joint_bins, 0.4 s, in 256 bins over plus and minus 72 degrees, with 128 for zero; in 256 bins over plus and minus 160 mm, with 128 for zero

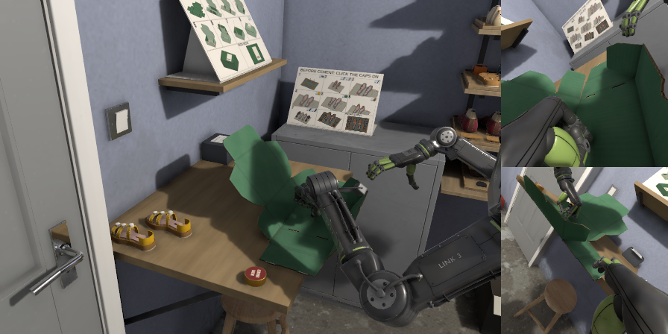R joints -23 36 31 132 72 -71 -26, 347 -296 933, 21 15 -96, 81 53 26, 96, tips 16 -36 107, 21 130 107, 4 130 108, -13 130 105, -31 125 84. L joints 44 22 -43 96 60 -63 -16, 521 5 934, 11 -22 -97, -46 85 -25, 0, tips 21 -44 80, 17 -47 124, 6 -43 75, -10 -40 66, -22 -38 60. Torso joints 447. Base. Camera 239 960 1515, 41 -81 -41, -89 -46 1

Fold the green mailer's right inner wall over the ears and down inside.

120 109 121 139 98 139 141 255 128 128 128 128 128 128 128 128 128 128 128 128 128 128 128 128 128 128 128 128 128 128 0 128 128 128 128 128 128 128 128 128 128 128 128 128 128 128 128 128 128 128
